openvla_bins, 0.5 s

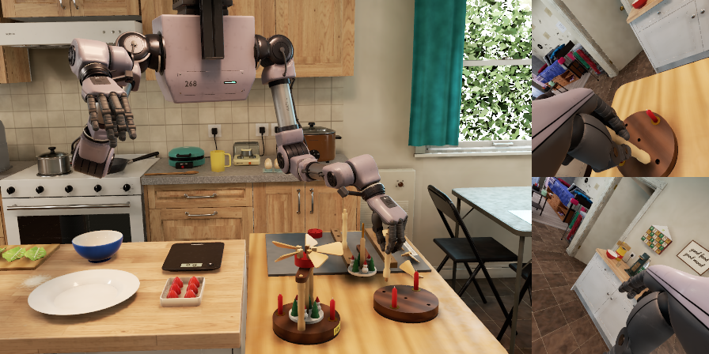R -292 -78 1013, 15 99 -1, 49 -8 -87, 96, tips 15 -12 123, 26 105 124, 5 106 125, -16 106 122, -40 102 103. L 318 187 1336, 5 98 20, -57 -14 81, 5, tips 14 -38 124, 21 -57 125, 5 -59 125, -12 -43 56, -28 -40 51. Base. Camera 1485, -2 -98 -21

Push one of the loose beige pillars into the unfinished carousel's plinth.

128 128 128 128 128 128 255 128 128 128 128 128 128 128 128 128 128 128 128 128 128 128 126 141 129 129 129 127 0 128 128 128 128 128 128 128 128 128 128 128 128 128 128 128 128 128 128
